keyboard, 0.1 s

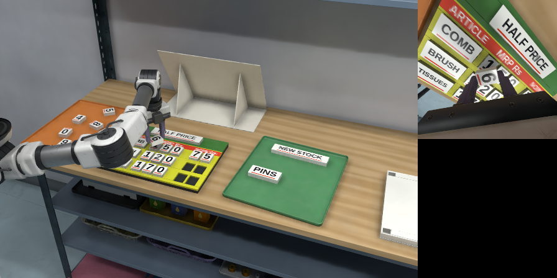R -198 848 1318, 1 100 1, 84 -1 54, 45. Base. Camera 1801, -1 55 84, 100 1 0

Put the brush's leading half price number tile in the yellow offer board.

> d14 s12 q4 x10
